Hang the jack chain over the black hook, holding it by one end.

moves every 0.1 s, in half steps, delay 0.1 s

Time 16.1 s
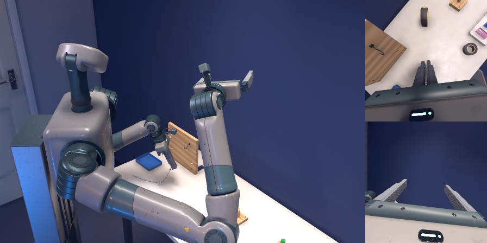C529 R540612532533507594593479469128e525680426 L492774629538592499497501400006e391751636

L505372583499468498500e524354665
L505372583501466497500e520340652
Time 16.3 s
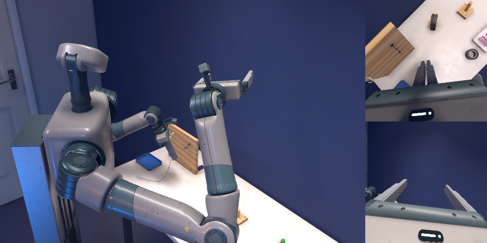C529 R540612532533507594593479469128e525680426 L493765636539592503506501400006e393742650

L505374583501466497500e523352625
L506380580501464497500e526362601
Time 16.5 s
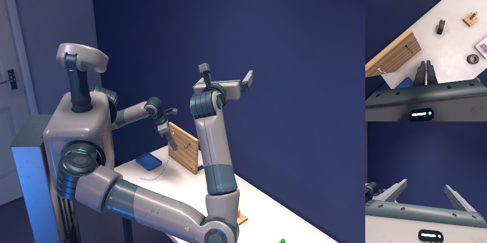C529 R540612532533507594593479469128e525680426 L493755643539592506515501401006e395730662

L511388575501464497500e531382580
L517400575501462497500e537392566
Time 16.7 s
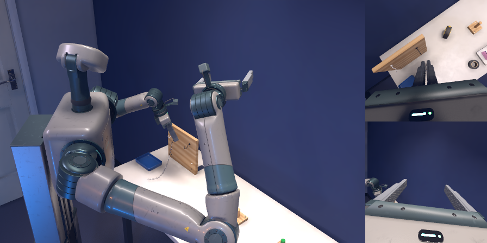C529 R540612532533507594593479469128e525680426 L494746649539592510524501403006e396720671

L524414570501460497500e539392559
L526428563501458497500e540406550
